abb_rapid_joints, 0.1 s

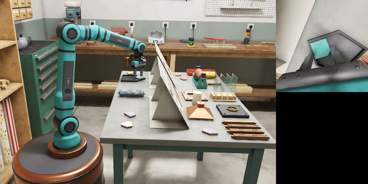R joints -17 2 107 0 70 -96, 635 173 28, 0 0 -100, -92 -38 0, 56. Base. Camera 1 -1573 600, 32 88 -36, 94 -34 2
MoveAbsJ [-16.8,1.8,107.5,0.1,70.4,-95.7], vmax, fine, tool0;
g_MoveTo 55.6;
Set_base [0.0,0.0,0.0];

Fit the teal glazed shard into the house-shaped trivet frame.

MoveAbsJ [-16.7,1.9,107.5,0.0,70.5,-95.7], vmax, fine, tool0;
g_MoveTo 70.6;
